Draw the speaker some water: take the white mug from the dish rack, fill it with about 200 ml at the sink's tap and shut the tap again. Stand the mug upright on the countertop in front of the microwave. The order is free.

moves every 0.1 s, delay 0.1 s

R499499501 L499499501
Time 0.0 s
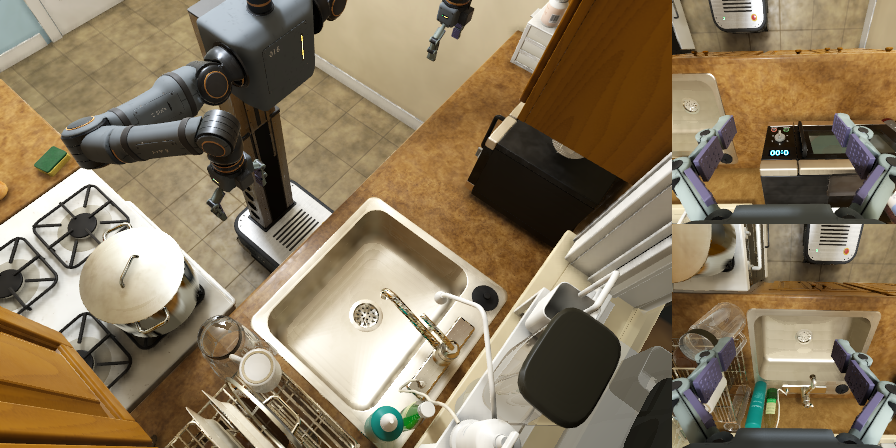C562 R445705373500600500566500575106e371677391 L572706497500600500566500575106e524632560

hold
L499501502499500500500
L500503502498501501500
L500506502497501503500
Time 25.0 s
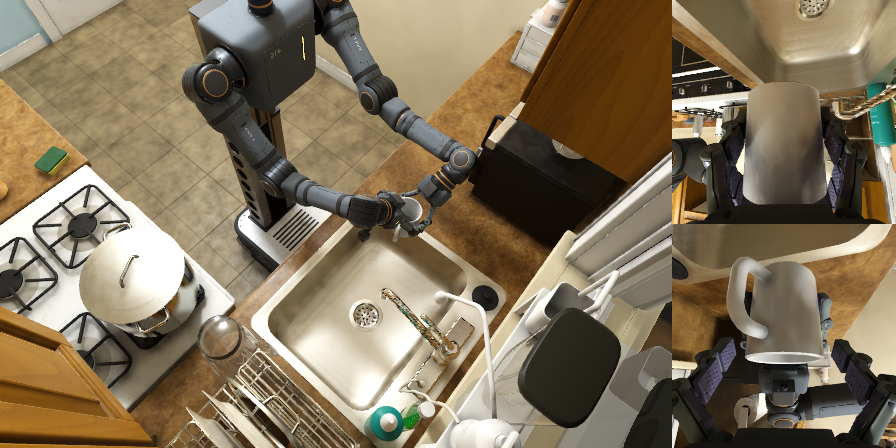C562 R546752392557572540443500582106e458749417 L545764391435562455557500418075e528733478

R499530501e500525500 L499529502e503521499
R499527501e501524499 L499526502e503521499
R499524501e501523499 L499523502500500500500e503520499
R499522501e502523498 L499522502e503520498
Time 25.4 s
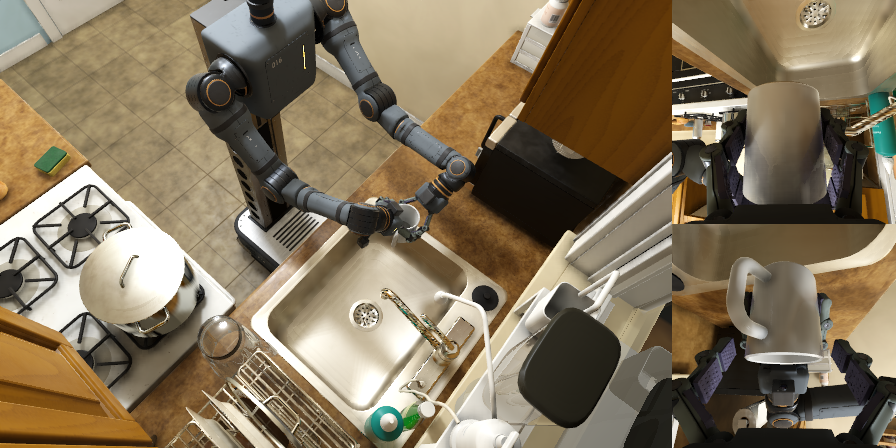C562 R546762392557572540443499582106e458757417 L545774391435562455557500418075e528741478

R499523501e502524498 L499522502e503521498
R499524501e502525499 L499524502e503522499
R500524501e502524499 L499524502e502523499
R499524501e502524499 L499524502e502522499
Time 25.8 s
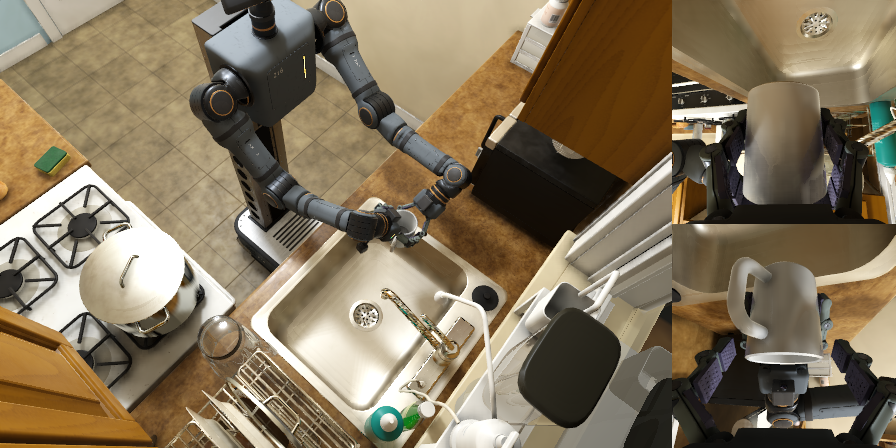C562 R546771392557572540443500582106e458766417 L545783391435562455557500418075e528750478

R499524502e502524499 L499523502e502522499
R499521502e502523498 L499519502e502522499
R499514501e503519498 L499513502e502518498
R499506501
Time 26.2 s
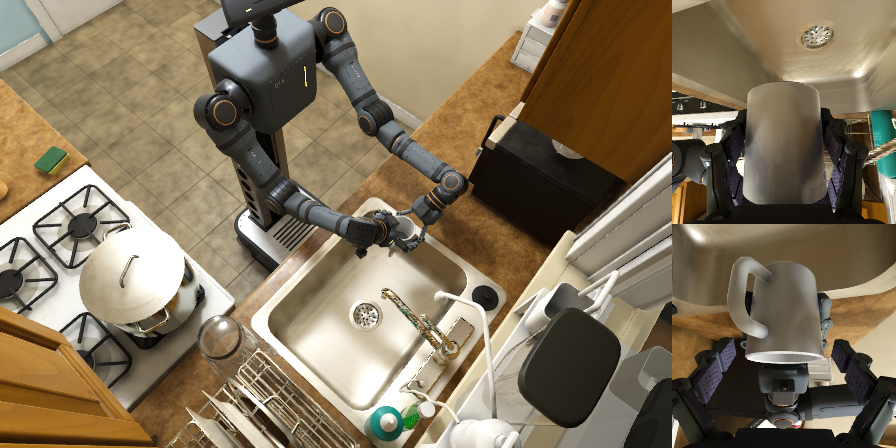C562 R546779392557572540443499582106e458774417 L545791391435562455557500418075e528759478

hold
hold
hold
hold
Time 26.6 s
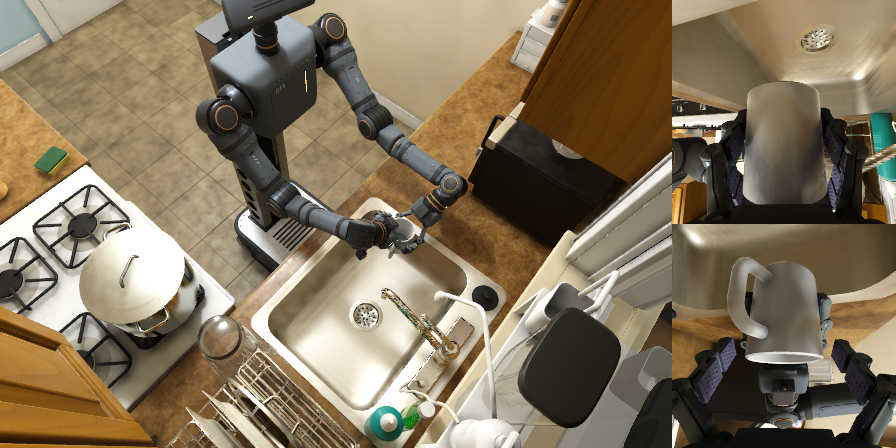C562 R546780392557572540443500582106e458775417 L545792391435562455557500418075e528760478

hold
R500499501499500500460
R499499501499500500460
R499499502500500500460
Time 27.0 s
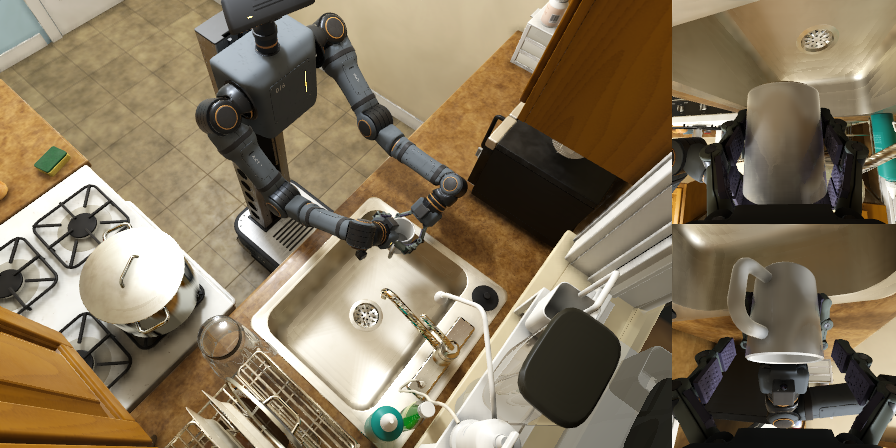C562 R546780391557572539443500582102e458775417 L545792391435562455557500418075e528760478

R499499502500500500460
R499499501500500500460
R499499501500500500460
R500499501500500500490
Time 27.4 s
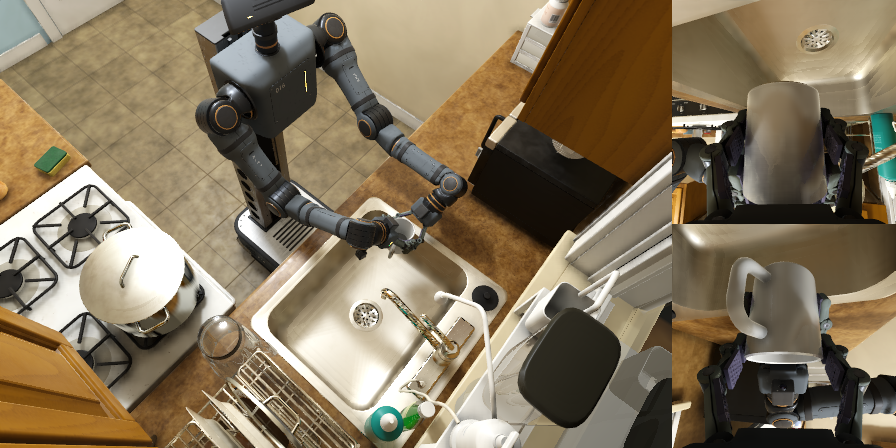C562 R546780392557572540443499582077e458775417 L545792391435562455557500418075e528760478

R499499501500500500490
R499499501500500500490
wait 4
L499498501500500500531
hold
hold
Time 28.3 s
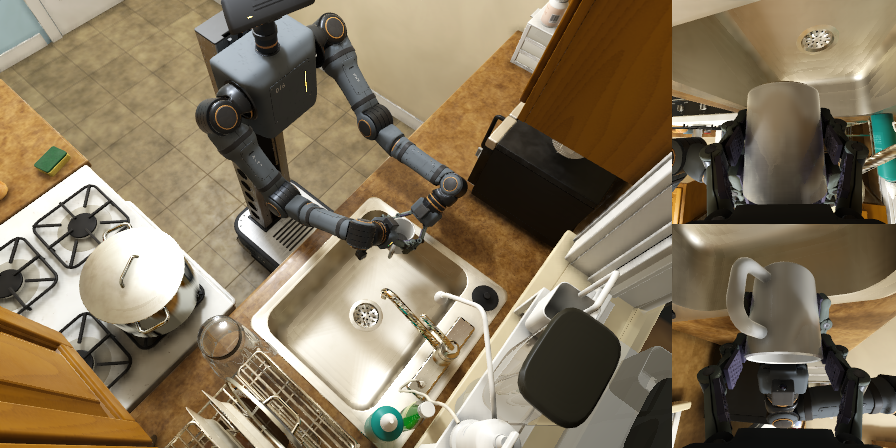C562 R546780392557572540443499582077e458775417 L545792391435562455557500418079e528759478

hold
hold
hold
hold
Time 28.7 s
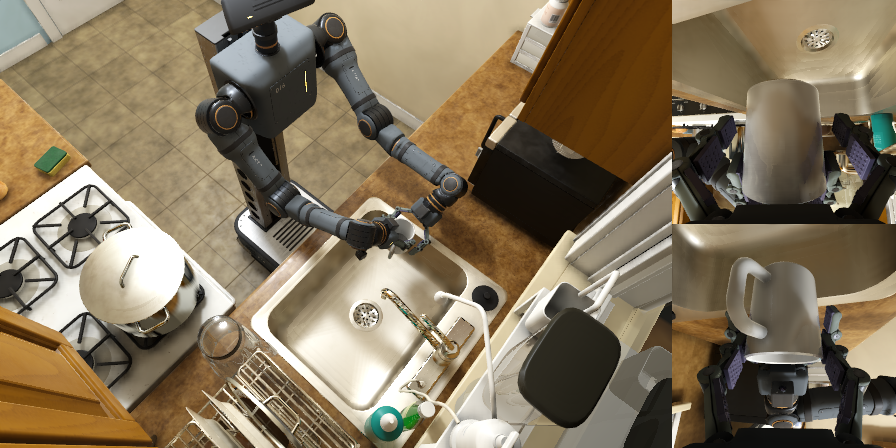C562 R546780392557572540443499582077e458775417 L545792391435562455557501418106e528759478

hold
R494499498
R484503491
R472509481499501500500
R463516471499504499500
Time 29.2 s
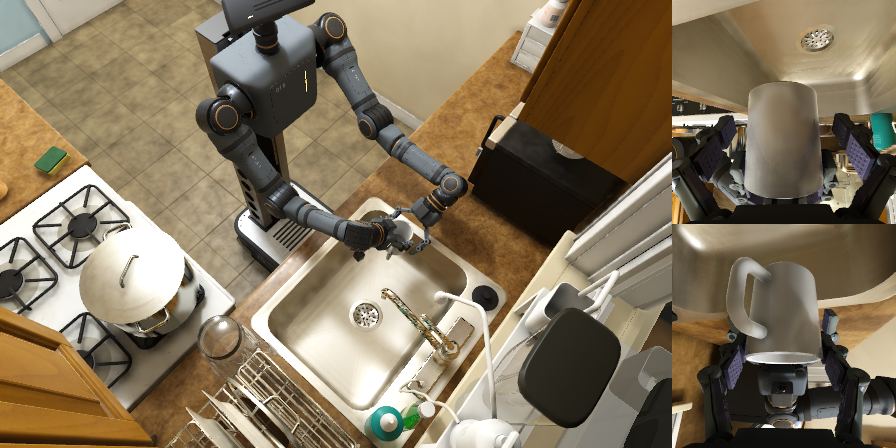C562 R542782389557572540443500582077e454777415 L545792391435562455557501418106e528759478

R463522465500508500500
R473527465500514500500
R486529469500519500500
R496531472499522500500
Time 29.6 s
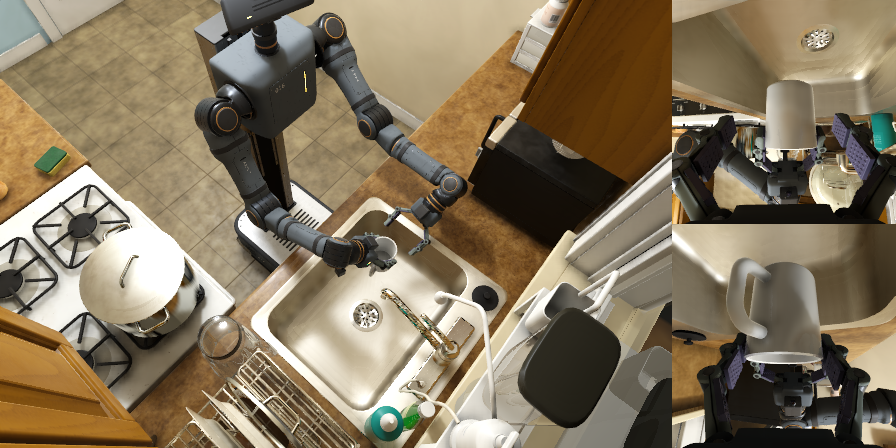C562 R532791377562572532455500589077e441781410 L545792390435562455557501418106e528759478

R500530474499524500500
R500530474500524500500
R500530474500524500500
R499530474500523500500
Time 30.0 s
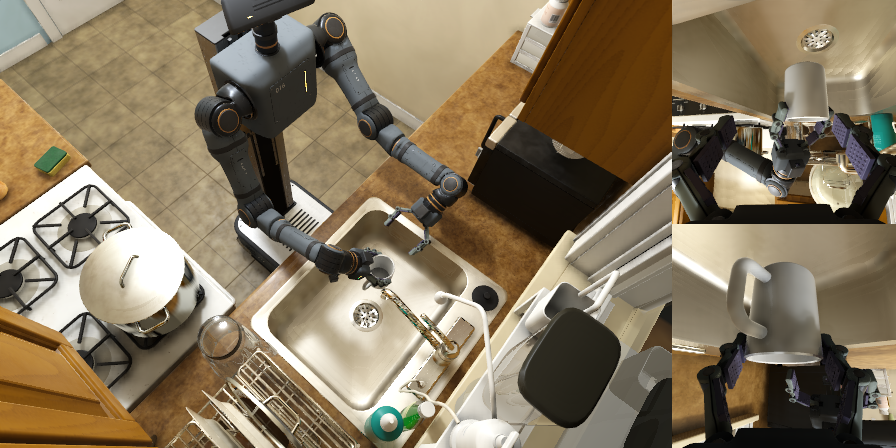C562 R533801368568572514481500598077e436784413 L545792391435562455557501418106e528759478

R499530474499523500500
R500529474499524500500
R500528474499524500500
R501526474500524500500
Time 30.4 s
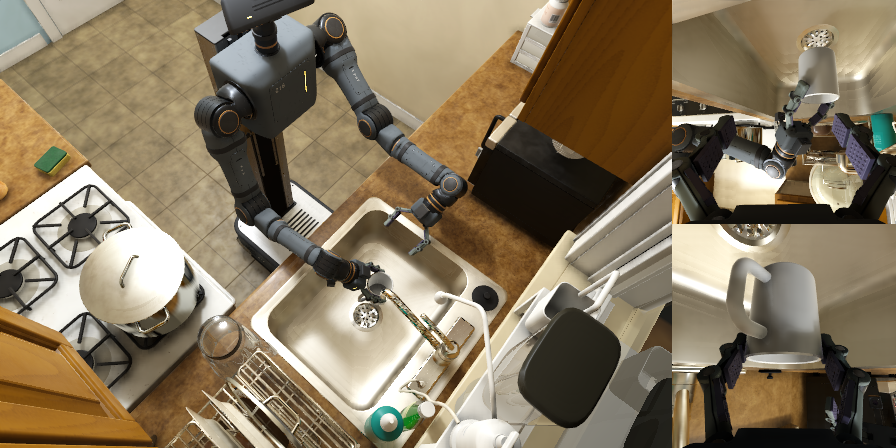C562 R532812358569572495508500600077e434786416 L545792391435562455557501418106e528759478

R501523473500523500500
R501520473500523500500
R502516473499523500500
R502513474499523500500
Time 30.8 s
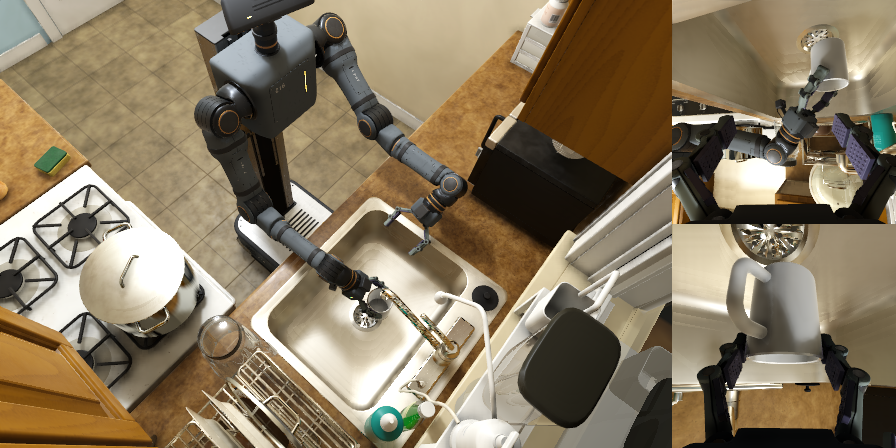C562 R533821348566572477534499594077e436786418 L545792391435562455557501418106e528759478

R502512477499520500500
R502514482500516500500
R502517488500511500500
R501518494500507500500
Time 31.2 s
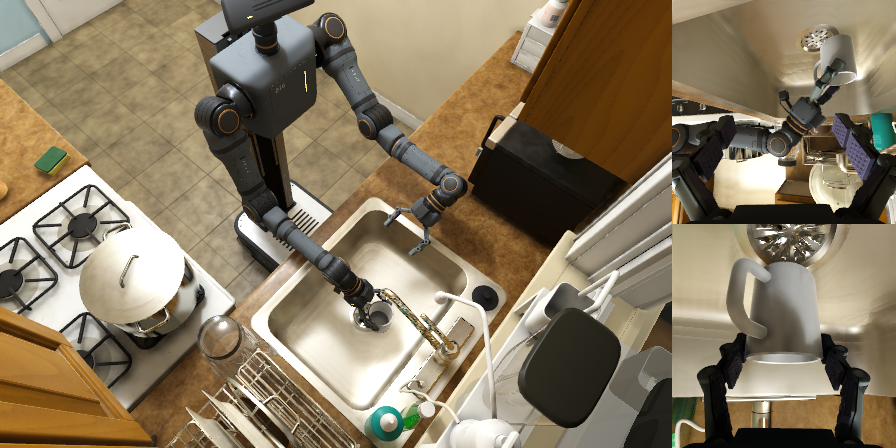C562 R533826341559572464552500585077e440785418 L545792391435562455557501418106e528759478

R501515498
hold
hold
L499499502
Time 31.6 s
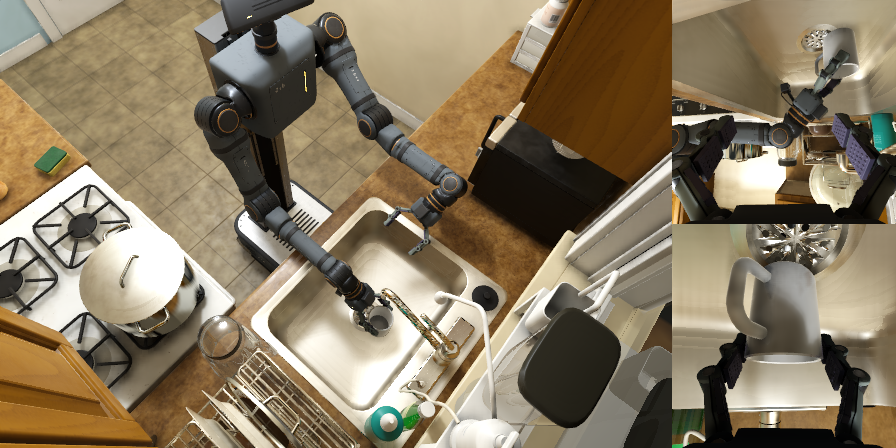C562 R534829340559571462555500584077e441785418 L545792391435562455557500418106e528759478

hold
hold
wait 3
L500500500
hold
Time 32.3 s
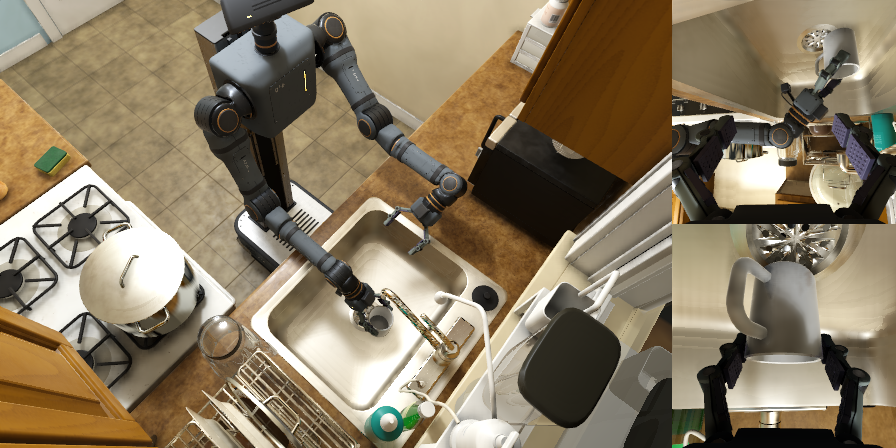C562 R534829340558572462555500584077e441785418 L545792391435562455557500418106e528759478

hold
hold
R499503503500500501523
hold
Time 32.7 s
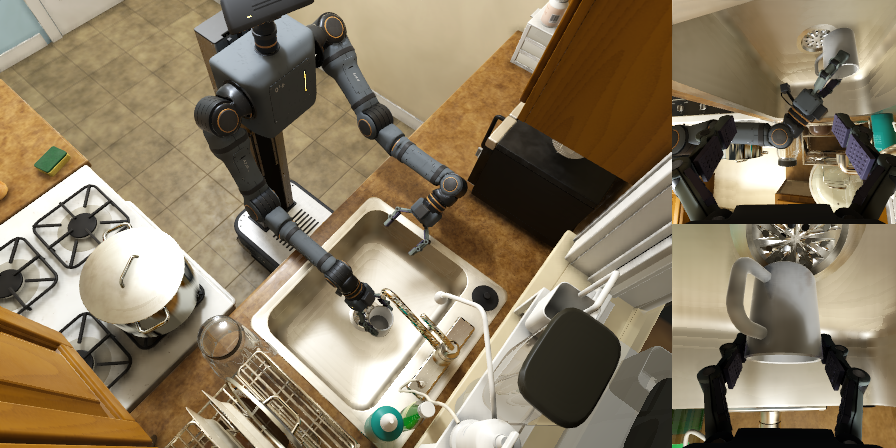C562 R534829340558572462555500584077e441785418 L545792391435562455557500418106e528759478

hold
R500500502500500500500
hold
hold
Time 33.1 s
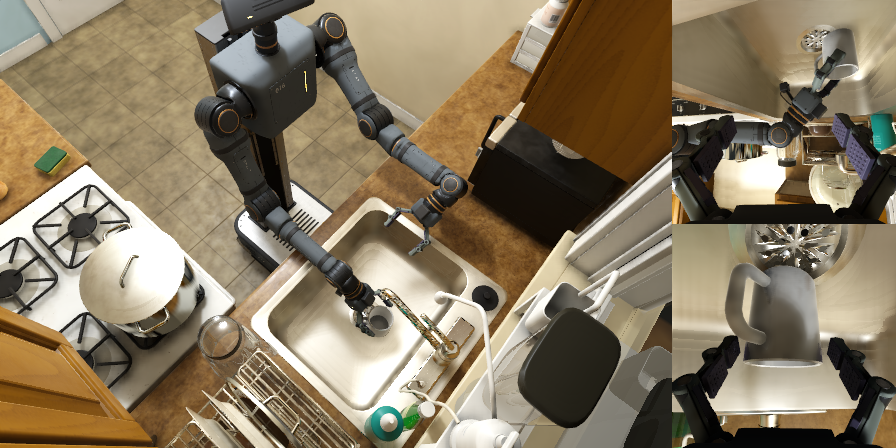C562 R534830340558572462555500584101e441785418 L545792390435562455557501418106e528759478

hold
hold
R499498502
R492488507
R482476513
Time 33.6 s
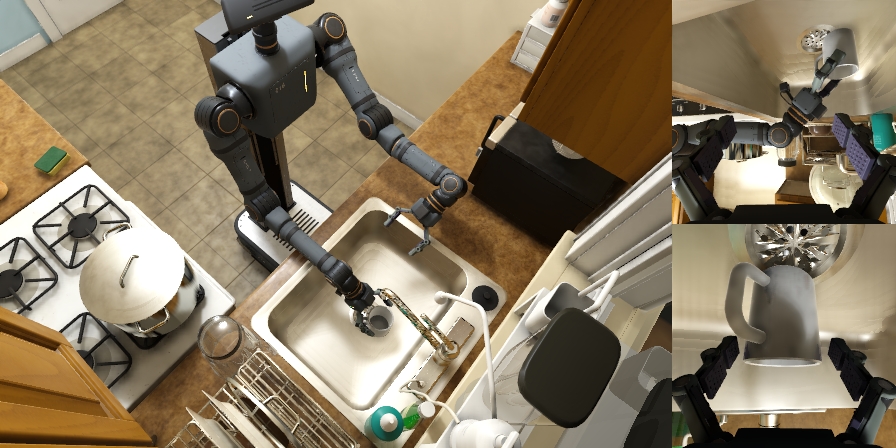C562 R533830341558572462555500584100e440785419 L545792390435562455557501418106e528759478

R472463519499499500500
R468456522498498501500
R472455519493496503500
R481458514488493505500
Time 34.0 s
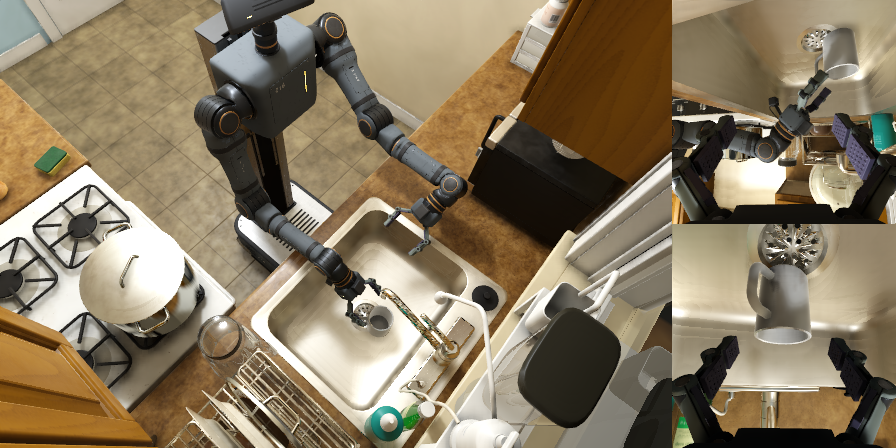C562 R524817347558571461553503585101e430790423 L545792391435562455557501418106e528759478

R490465507484490507500
R496469504482489508500
R499472502482489508500
R499472502482489508500
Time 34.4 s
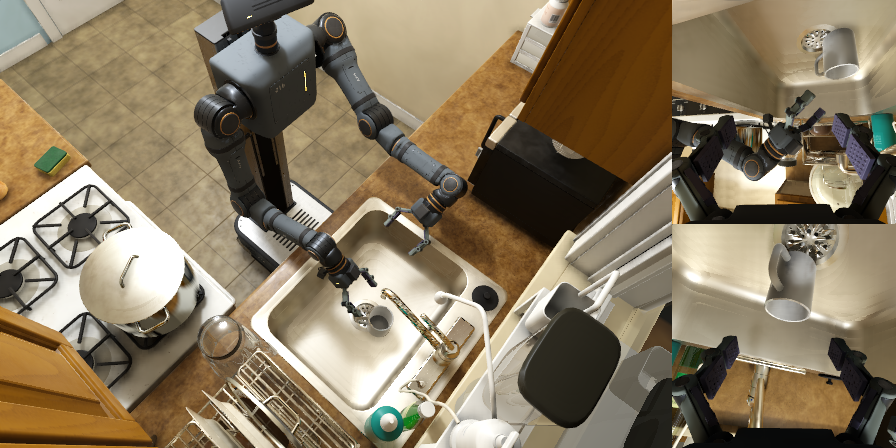C562 R521806349557568454542524588101e429791426 L545792390435562455557501418106e528759478

R499472502482489508500
R499473502482489508500
R499473501481489507500
R500473501481489507500
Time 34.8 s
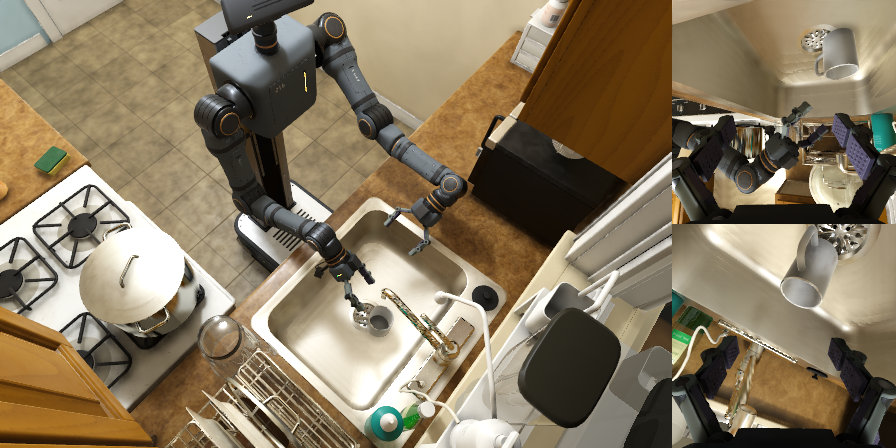C562 R521797349558563448527546585100e430791428 L545792391435562455557501418106e528759478

R500472502482489507500
R501471502482489508500
R501469501482489508500
R503467499482489507500
